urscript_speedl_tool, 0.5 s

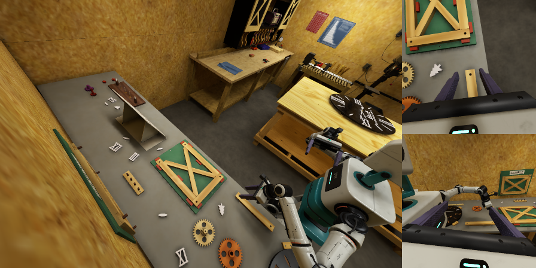R 815 544 424, -64 16 -76, -72 22 66, 128. L 457 830 306, -27 93 26, 68 0 73, 63. Base. Camera 930, 16 74 66, 98 -21 0

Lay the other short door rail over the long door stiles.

speedl(in_tool([0.000, 0.000, 0.000, 0.00, 0.00, 0.00]), a=5) # right
rq_move(0) # right
speedl(in_tool([0.000, 0.000, 0.000, 0.00, 0.00, 0.00]), a=5) # left
rq_move(129) # left
set_base([-0.183, 0.000, -0.003])
